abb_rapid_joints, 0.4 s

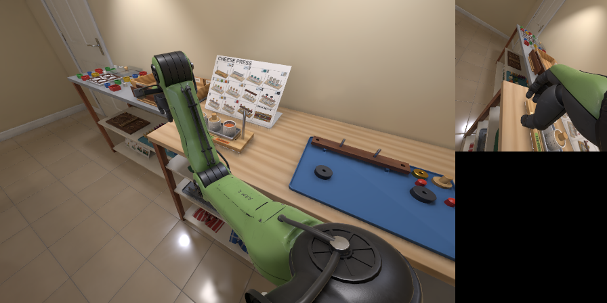R joints 59 6 100 -111 0, 646 -207 1067, 19 -6 -98, 98 -8 20, 34, tips 15 23 124, 23 71 125, 6 71 125, -10 40 66. Torso joints 588. Base. Head -38 41. Camera 117 -52 1352, 59 -46 -66, -61 -79 0
MoveAbsJ [59.4,5.7,99.6,-110.8,0.2], vmax, fine, tool0;
g_MoveTo 33.5;
Set_thumb [14.7,22.8,124.2];
Set_index [23.4,71.4,125.5];
Set_middle [5.7,71.1,125.1];
Set_ring [-9.8,39.9,66.1];
Set_torso [588.4];
Set_base [0.0,0.0,0.0];
Set_head [-37.9,41.3];

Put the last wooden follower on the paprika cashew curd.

MoveAbsJ [59.3,5.8,99.7,-110.8,0.2], vmax, fine, tool0;
g_MoveTo 34.0;
Set_thumb [14.8,22.0,124.2];
Set_index [23.4,71.5,125.5];
Set_middle [5.7,71.2,125.1];
Set_ring [-9.8,39.8,66.1];
Set_base [0.0,0.0,-13.8];
Set_head [-37.7,41.3];
